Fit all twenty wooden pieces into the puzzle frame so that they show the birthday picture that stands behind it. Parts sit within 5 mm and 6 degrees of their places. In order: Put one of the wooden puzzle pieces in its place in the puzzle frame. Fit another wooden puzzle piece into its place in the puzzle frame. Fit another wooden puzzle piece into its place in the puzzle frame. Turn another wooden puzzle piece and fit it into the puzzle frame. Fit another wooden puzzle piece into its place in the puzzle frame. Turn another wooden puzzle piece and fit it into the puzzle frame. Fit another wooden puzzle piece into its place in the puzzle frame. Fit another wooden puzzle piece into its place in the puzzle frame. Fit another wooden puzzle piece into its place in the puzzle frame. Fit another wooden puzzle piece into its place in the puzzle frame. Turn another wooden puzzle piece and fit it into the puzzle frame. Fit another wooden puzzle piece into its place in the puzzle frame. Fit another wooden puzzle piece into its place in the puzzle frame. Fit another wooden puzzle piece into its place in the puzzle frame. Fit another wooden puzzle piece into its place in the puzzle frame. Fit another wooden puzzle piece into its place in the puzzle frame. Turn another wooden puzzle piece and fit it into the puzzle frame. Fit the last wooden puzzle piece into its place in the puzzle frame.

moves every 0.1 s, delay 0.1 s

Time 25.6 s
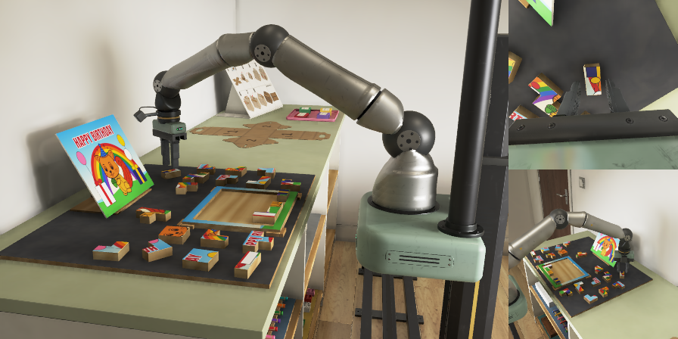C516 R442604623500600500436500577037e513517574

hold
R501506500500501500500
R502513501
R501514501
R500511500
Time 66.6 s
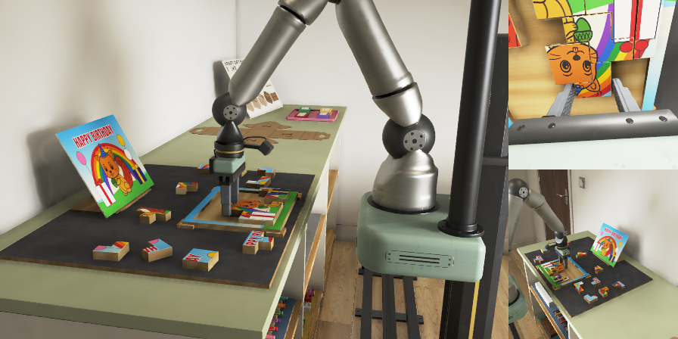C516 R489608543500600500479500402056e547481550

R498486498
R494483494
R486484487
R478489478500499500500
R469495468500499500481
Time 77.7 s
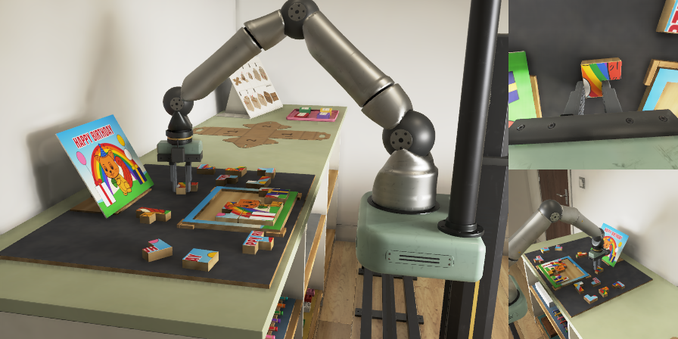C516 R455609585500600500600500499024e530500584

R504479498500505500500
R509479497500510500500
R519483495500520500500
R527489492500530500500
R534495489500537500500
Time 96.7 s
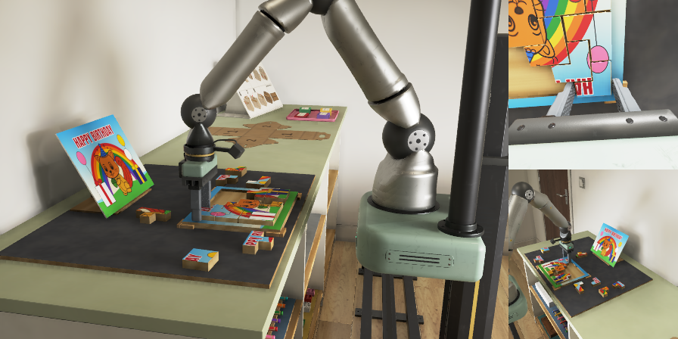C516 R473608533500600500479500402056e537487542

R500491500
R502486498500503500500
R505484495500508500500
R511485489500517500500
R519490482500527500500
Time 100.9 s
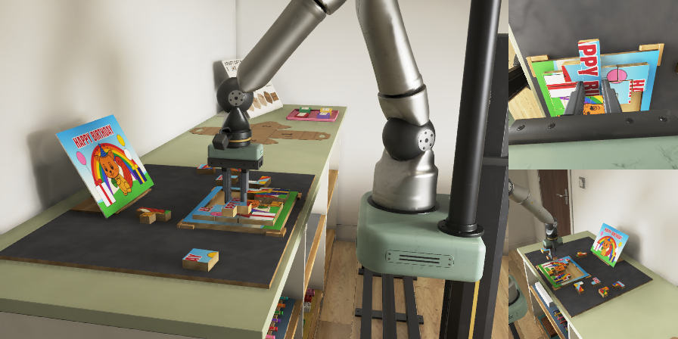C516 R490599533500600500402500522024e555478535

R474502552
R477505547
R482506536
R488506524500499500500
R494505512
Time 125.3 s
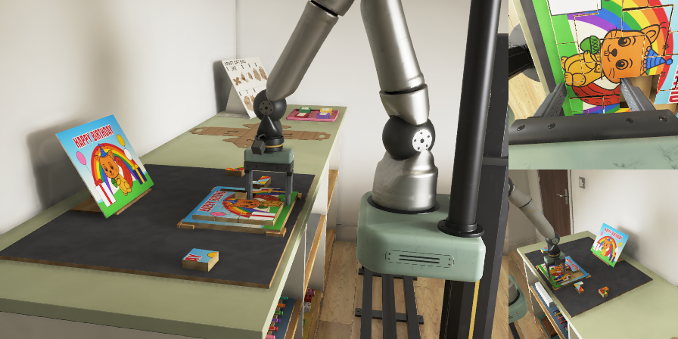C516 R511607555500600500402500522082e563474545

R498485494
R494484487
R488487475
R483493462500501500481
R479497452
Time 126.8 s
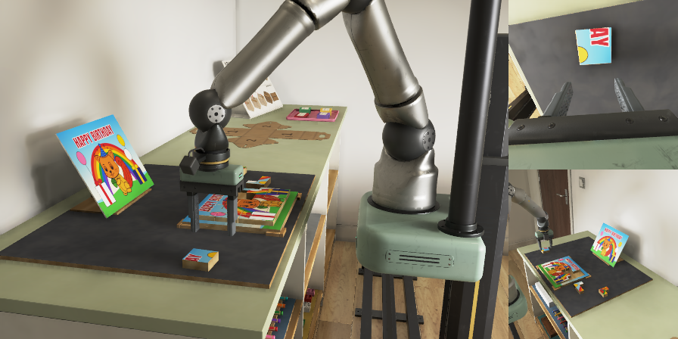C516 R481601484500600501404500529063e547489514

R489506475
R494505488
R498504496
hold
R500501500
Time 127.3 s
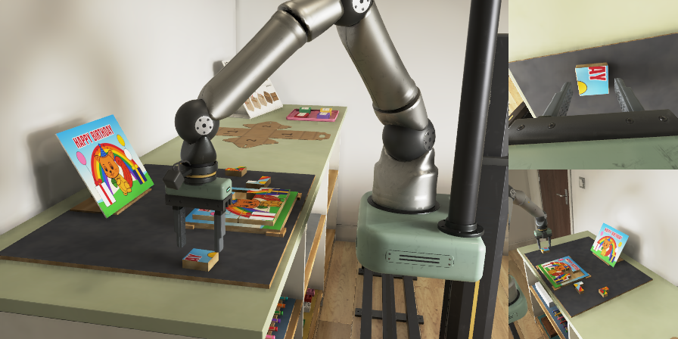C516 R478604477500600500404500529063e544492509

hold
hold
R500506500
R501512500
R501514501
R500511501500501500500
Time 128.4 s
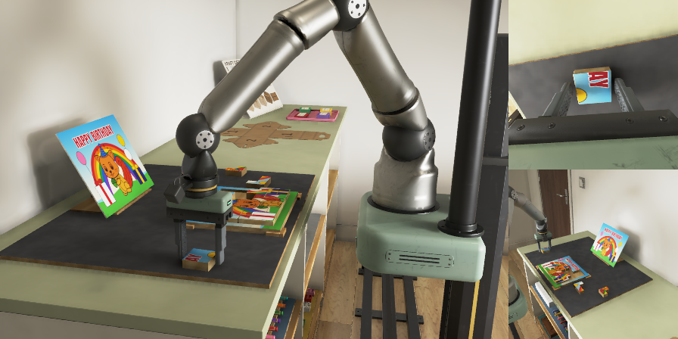C516 R478610477500600500405500530063e542495508

R500500500
hold
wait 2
R500492500
R500484501
R500479507
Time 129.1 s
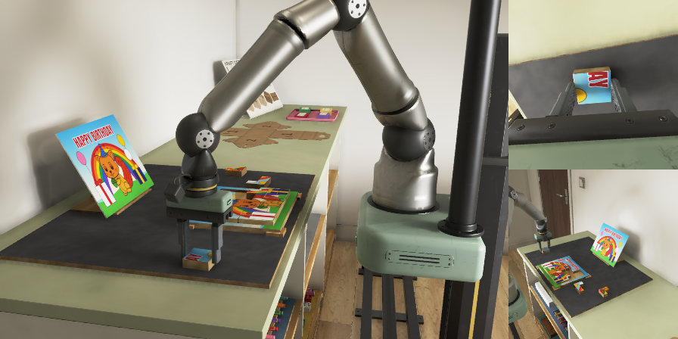C516 R478607477500600500405500530050e544493509

R501479515
R503484529500499499500
R504490542
R504495553500499500500
R505498560500498500500
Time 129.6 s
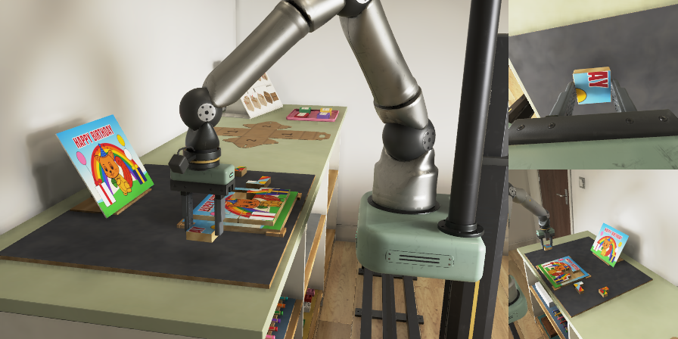C516 R480599492500600500404500529050e548486519

R505500562
R505500562500499500500
R505499562500499500500
R505500563501498500500
R505500562
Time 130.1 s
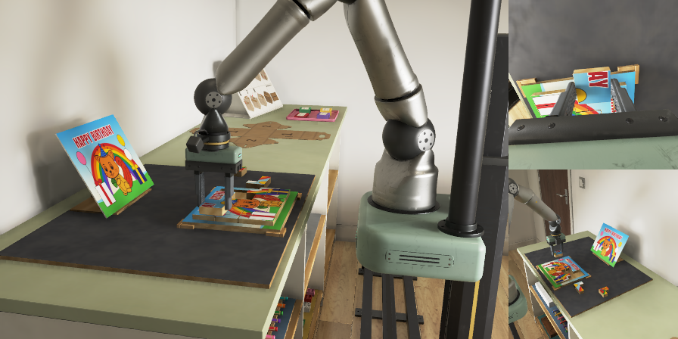C516 R482599527500600499403500526050e551480534

R506500561500499500500
R505500562500499500500
R505501562
R505503558501499500500
R505505553500498500500
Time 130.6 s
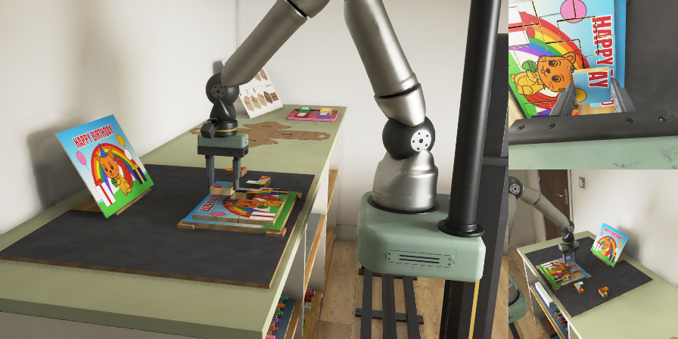C516 R485599561500600500403500524050e550479546

R503506541
R502506527
R501505513
R500504505
R500502501
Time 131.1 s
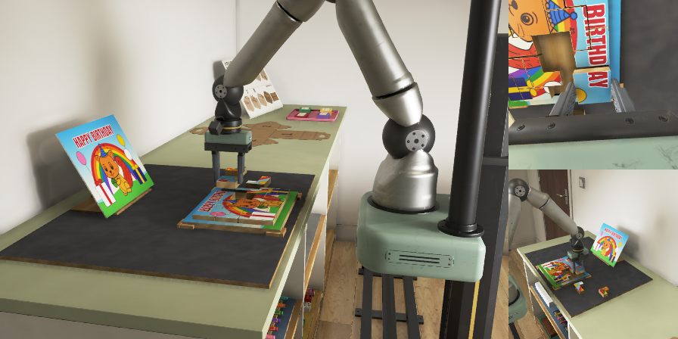C516 R486602577500600500402500522050e546481551

hold
hold
R500501499
R500503500
R500505500
R500506500
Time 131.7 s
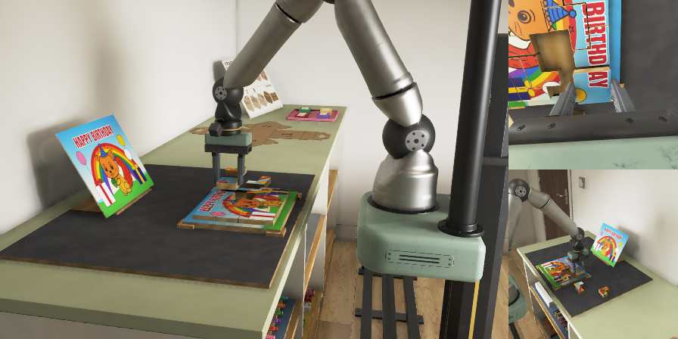C516 R486603577500600500403500522050e545482551

R500506499
R500506498
R500506499
R499505500
R499505501
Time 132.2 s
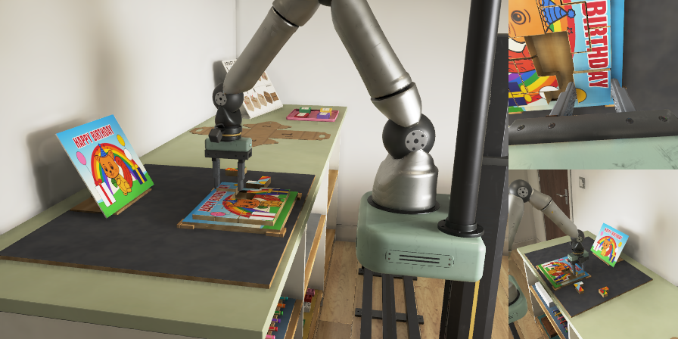C516 R486607577500600500403500522050e543483551

R499504501
R499502501
hold
hold
R500501500500500500510
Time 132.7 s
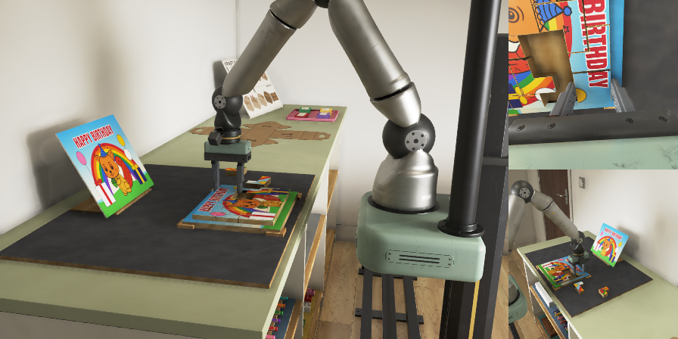C516 R486608577500600500403500522050e542483551

R500501500500500500506
R500499500
R500494500
R500488500
R503485502500505500500
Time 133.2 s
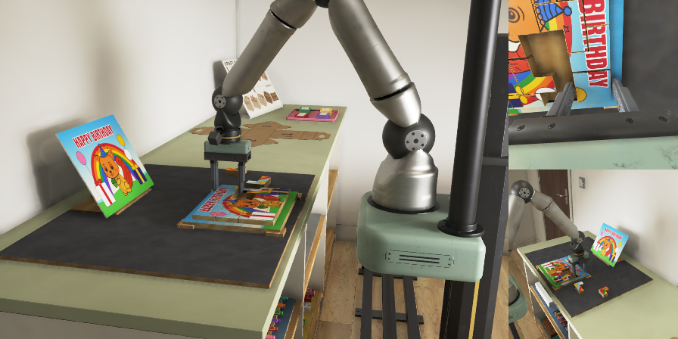C516 R486606577500600500403500522056e544482551

R506484506500512500500
R511487512500523500500
R516492517500533500533
R521496521500541500500
R524499524500547499500
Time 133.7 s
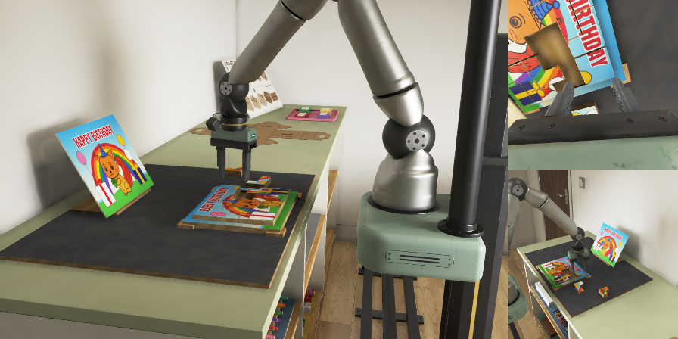C516 R492600583499600500420500560087e550479551

R524501525500549499500
R524502524500549500500
R523503523501547500500
R521505521501542500500
R516506516500532500500
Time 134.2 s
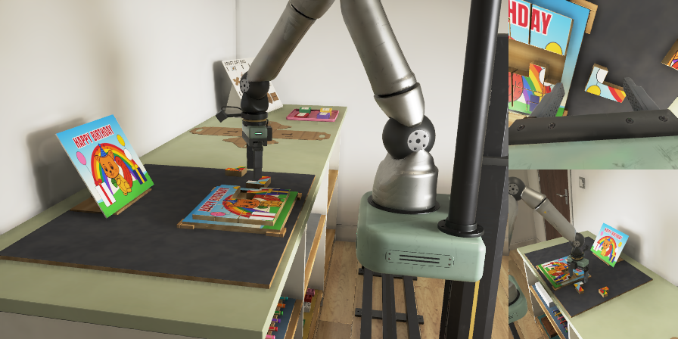C516 R505601596500600500498500600089e551479551

R511506511500522500500
R505506506500511499500
R502504502
R500502501500500500500
R500501500
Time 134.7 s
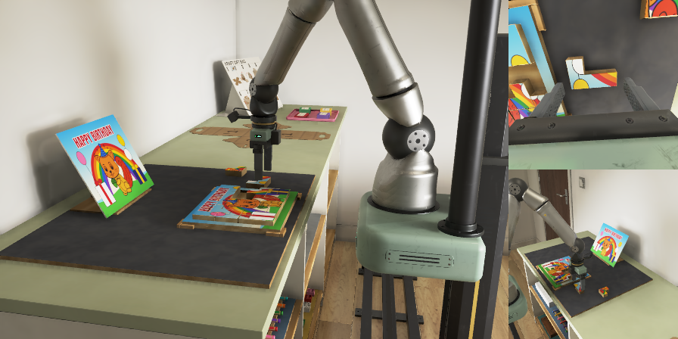C516 R509604600500600500526500597089e548480551

hold
hold
R500506500
R500512500
R500514500
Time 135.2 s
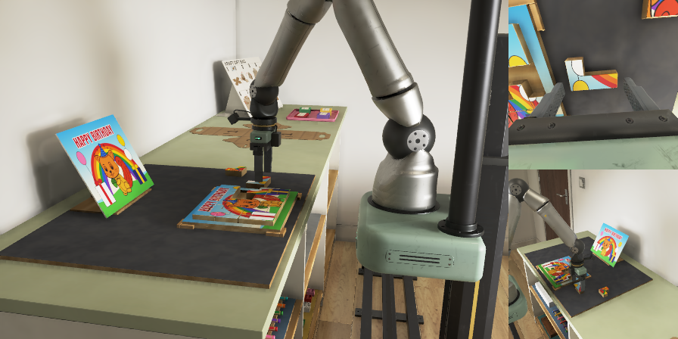C516 R509606601500600500526500597089e546481552

R500511499
R500506500
hold
hold
R500500500500500500478
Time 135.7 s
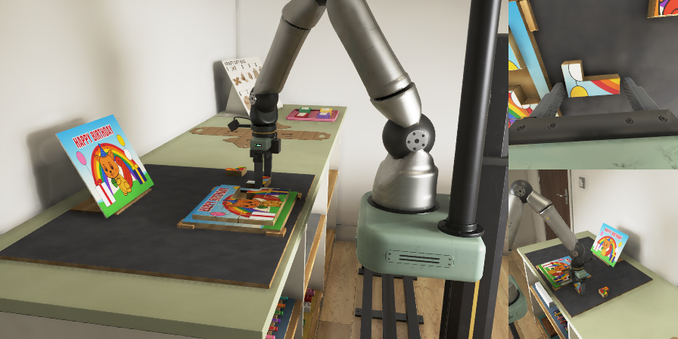C516 R509609600500600500526500597089e544482553

hold
hold
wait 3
R500493500
R500485499
R499479498500495500500
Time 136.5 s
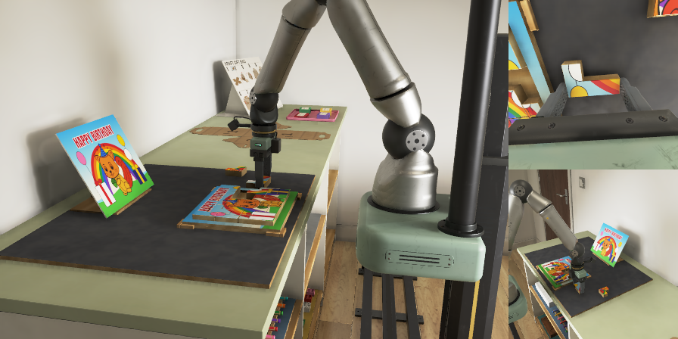C516 R509607600500600500526500597076e546481552

R498479497500489500500
R497484495500480500500
R495489491500470500500
R494495488500462500500
R494499486500457500500
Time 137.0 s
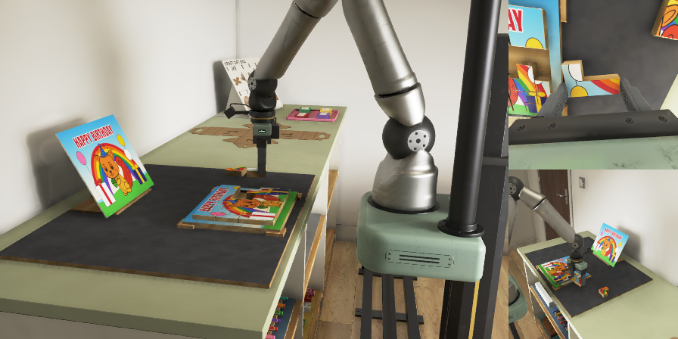C516 R507599597500600500488500599076e554477552

R493500486500456500500
R493500487500456500500
R493500487500455500500
R493500486499455500500
R493500486499455500500
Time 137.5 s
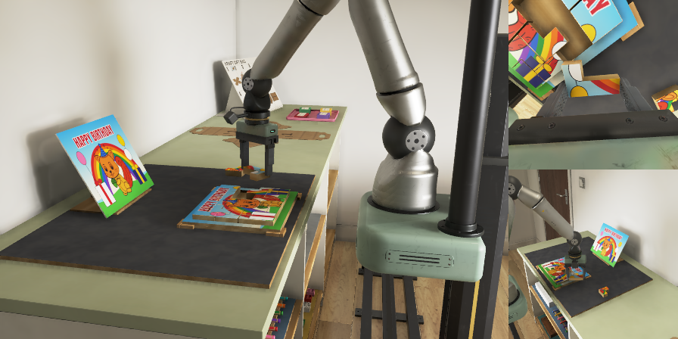C516 R504599589500600500417500556076e557476553

R493500486500456500500
R494499486500456500500
R494500486500455500500
R493500487499455500500
R493500486499455500500
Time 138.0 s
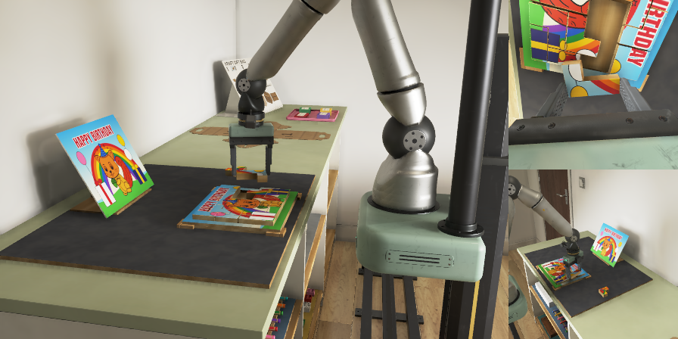C516 R500599582500600500403500474076e558476554

R494501486500455500500
R494501486500456500500
R494503487500458500500
R494505489500462500500
R496506491500471500500
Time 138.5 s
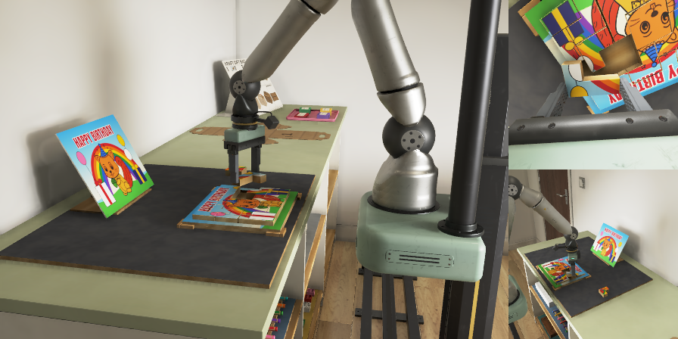C516 R496600574500600500454500411076e556477555

R497506494500480500500
R498505497500489500500
R499503499
hold
R501501500500500500500
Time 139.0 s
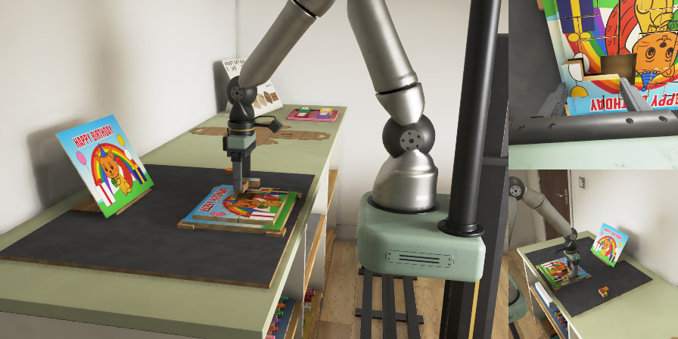C516 R495602572500600500478500402076e555477556

hold
R500500500
hold
R499501500
R499503501
R500505501
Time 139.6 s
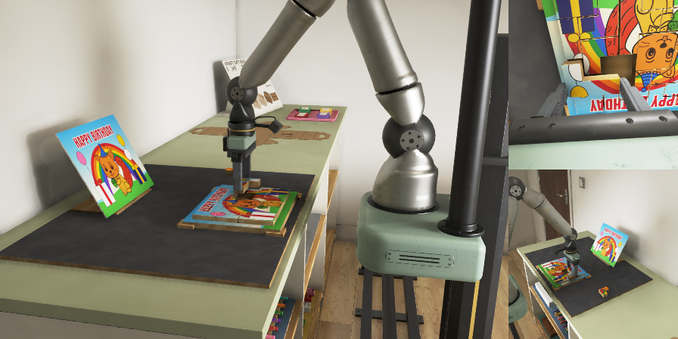C516 R495603572500600500478500402076e554478556

R500505500
R500506498
R500506497
R500506498
R500505500
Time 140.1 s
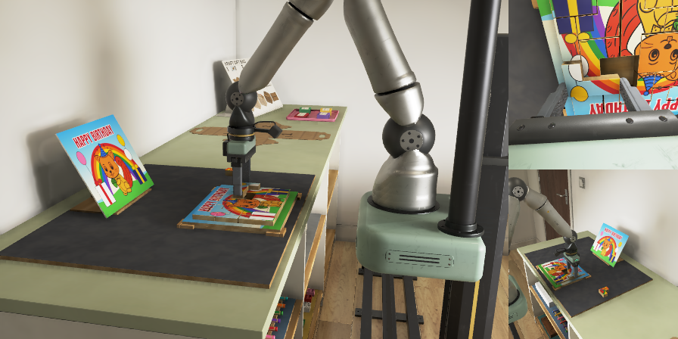C516 R495606572500600500478500402076e552479556

R500505501
R500504501
hold
R500501500
hold
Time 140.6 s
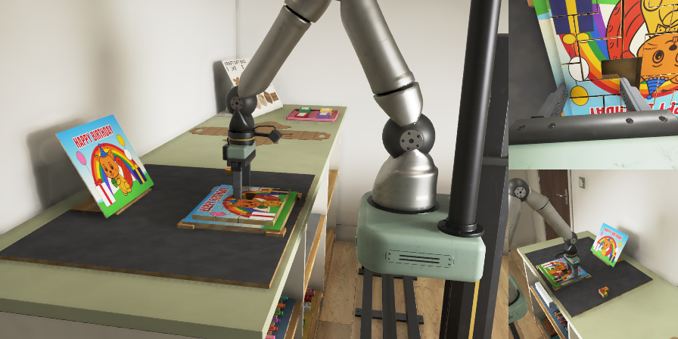C516 R495608572500600500478500402076e550479557

hold
R500500500500500500510
R500500500500500500506
hold
hold
R500497500
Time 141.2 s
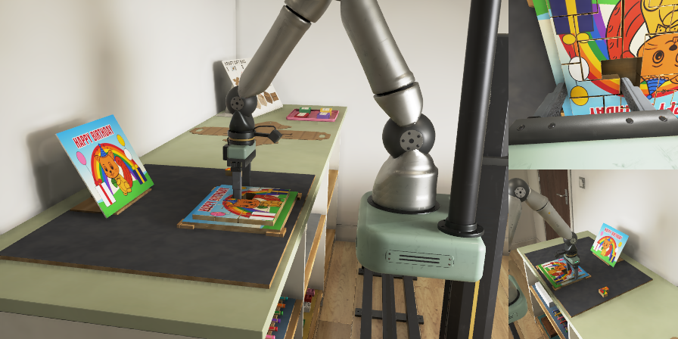C516 R495608572500600500478500402082e550479557

R500492500
R499487504
R499484510
R499486522
R499490535500501500500
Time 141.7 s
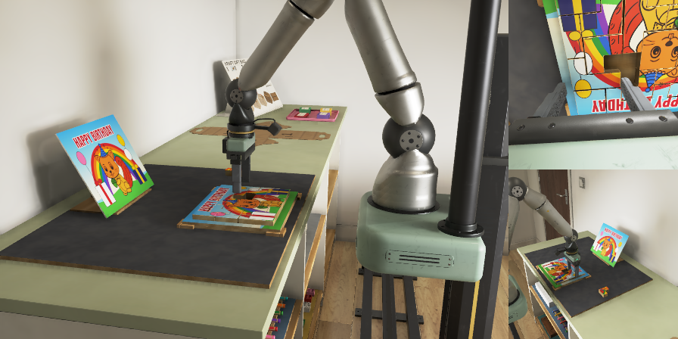C516 R495602575500600500478500402082e554478557

R498495548500502500481
R498498557500502500500
R498500561500502500500
R498501562500502500500
R498502560
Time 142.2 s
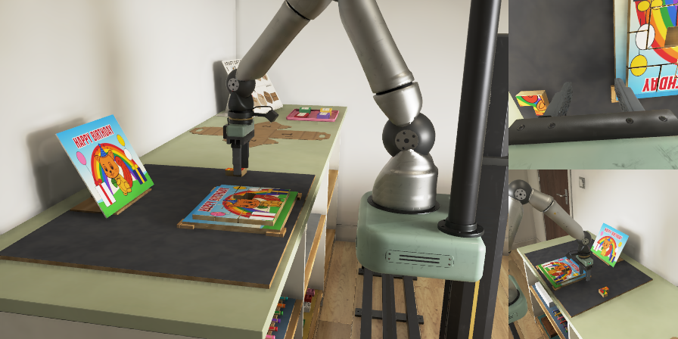C516 R494600604500600500475500403063e550482569

R498504557500501500500
R498506547500502500500
R499507534
R499506520
R499505509
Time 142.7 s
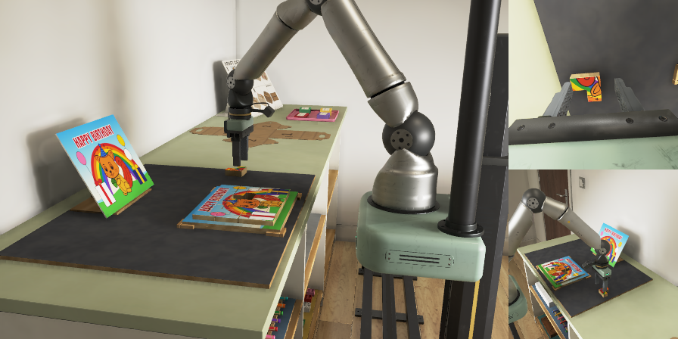C516 R493603629500600499473499404063e544488581

R500503502
hold
hold
hold
R499505500
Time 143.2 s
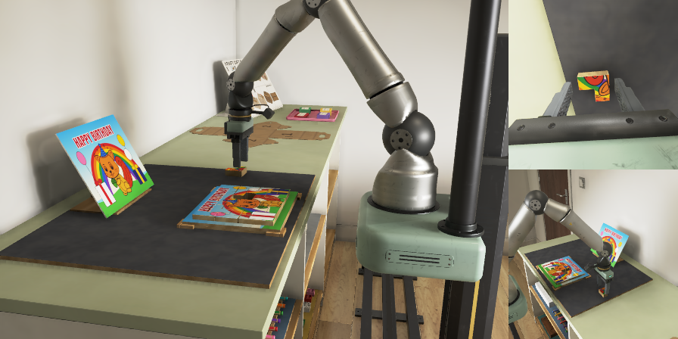C516 R493604630500600499473500404063e544489581

R499510500
R499511500
R500509500e494503499
hold
hold
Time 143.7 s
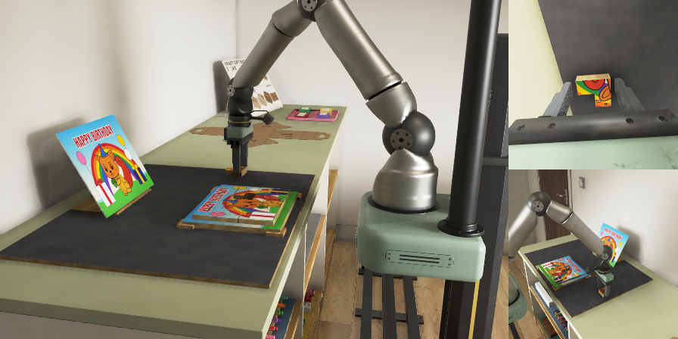C516 R492608630500600500473500404063e541491582

R500500500
R500500500500501500478
hold
R500500500
hold
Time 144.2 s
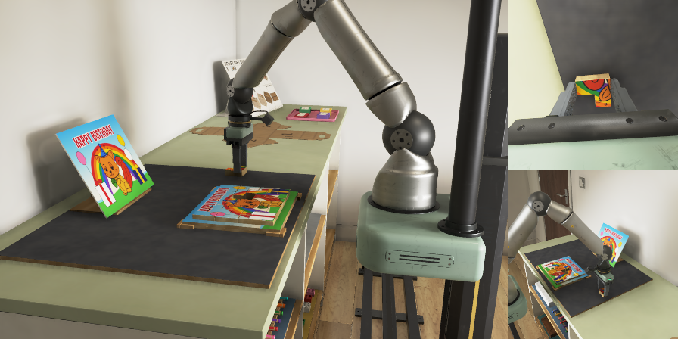C516 R492608630500600500472500404050e541491582

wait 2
R500493500
R500485499
R501479493
R501479486500499500500
R502483472
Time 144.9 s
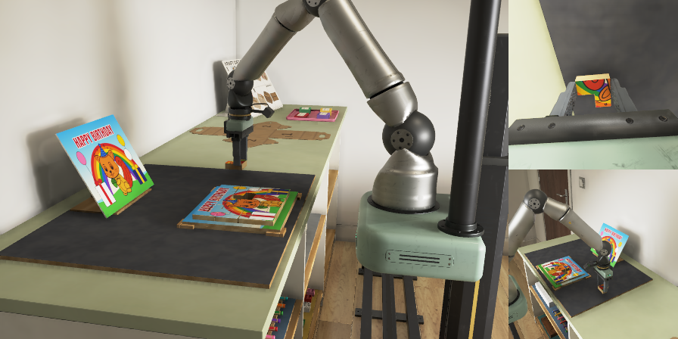C516 R493600627500600500473500404050e545487578

R504489459500499500500
R505495449
R506499443500499500500
R506500440500498500500
R506500440
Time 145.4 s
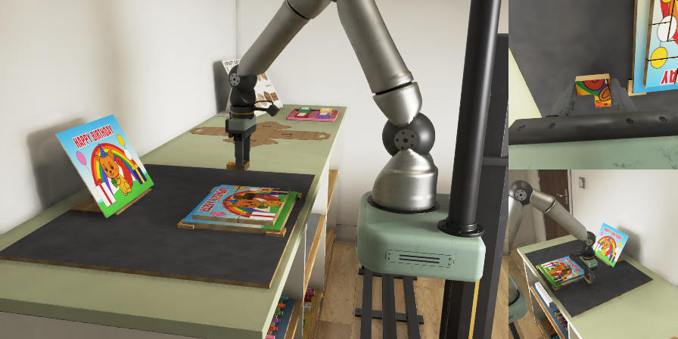C516 R495597599500600500475500403050e554479564

R506500440499498499500
R506501441
R505503444500499500500
R505505449500499500500
R504505461
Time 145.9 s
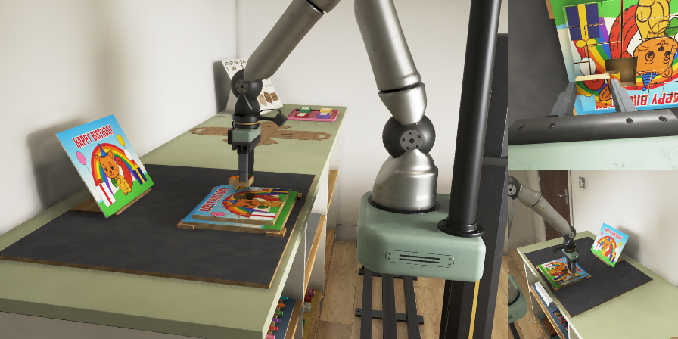C516 R499599568500600501477501403050e560475554

R502506474499499500500
R501505487
R501504495
hold
hold
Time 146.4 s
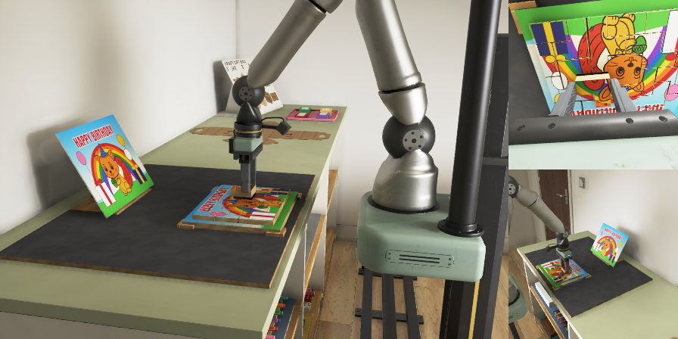C516 R499601561500600500478500402050e559475552

hold
R499501501
R499503501
R500505500
R501505500
R500503500
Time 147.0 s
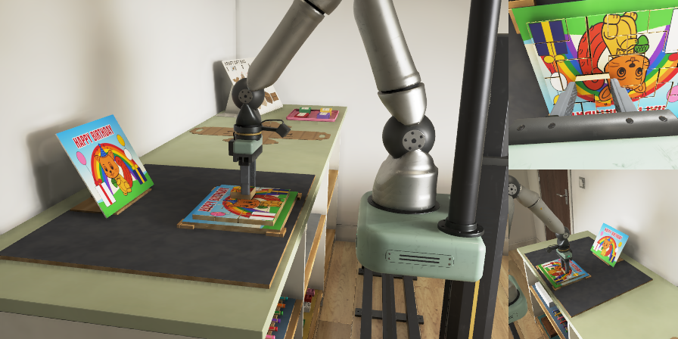C516 R499603561500600500478500402050e558476552

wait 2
R500500500
hold
R500503500
R500505500
R500506500
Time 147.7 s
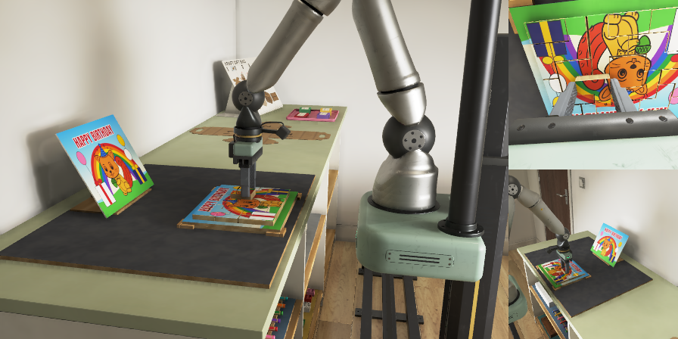C516 R499604561500600500478500402050e557476552

R501505500
hold
hold
hold
R500500500500500500510
R500500500500500500506
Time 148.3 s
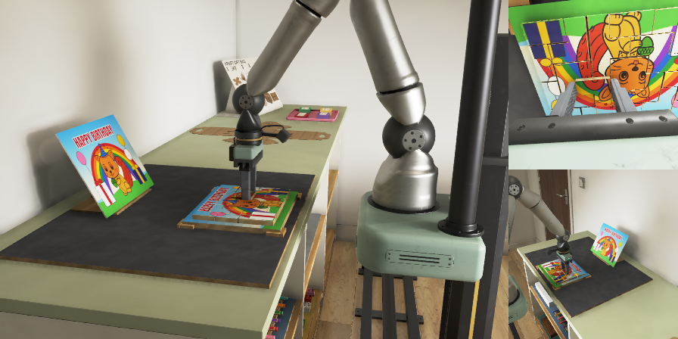C516 R499606561500600500478500402050e556477552

hold
hold
R500499500
R500495500
R500494500
R500497500
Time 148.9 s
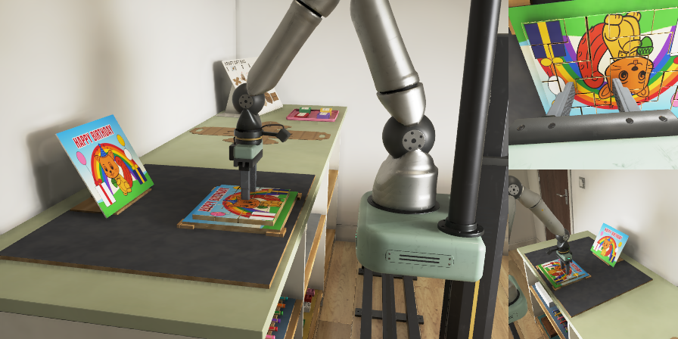C516 R499604561500600500478500402056e557476552

R499499500
R500499500500500500465
R500500500
hold
hold
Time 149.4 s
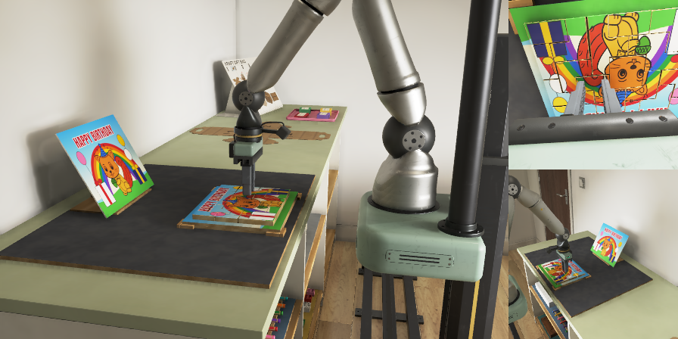C516 R499604561500600500478500402021e557476552

hold
R500503500
R500506500
R500506500
R500504500
hold
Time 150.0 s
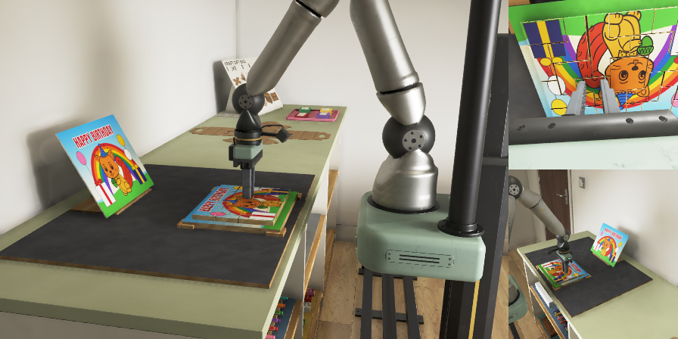C516 R499606561500600500478500402021e556477552

hold
R500493500
R501484499
R503475497
R504469495500500500540
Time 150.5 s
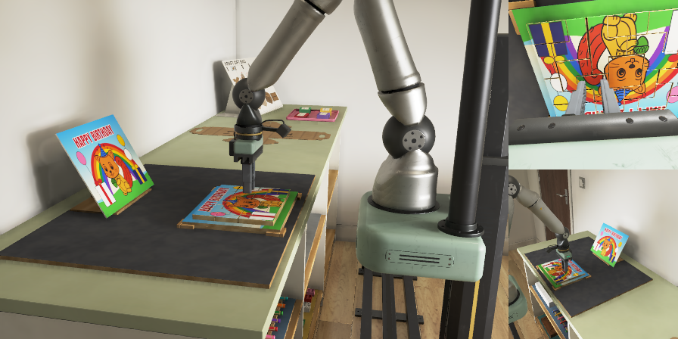C516 R500599560500600500478500402021e561475552

R507464491500500500540
R511462487500500500540
R513462485500500500540
R514462484500500499540
R513464485500500499517
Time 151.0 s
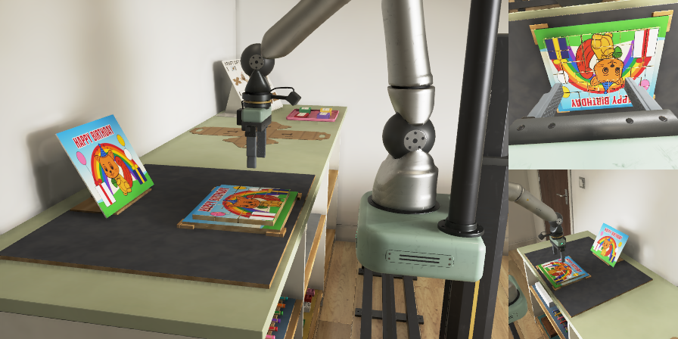C516 R506579553500600500478500402103e581470550

R512467486
R509473490
R506480493
R502490496
R500497498
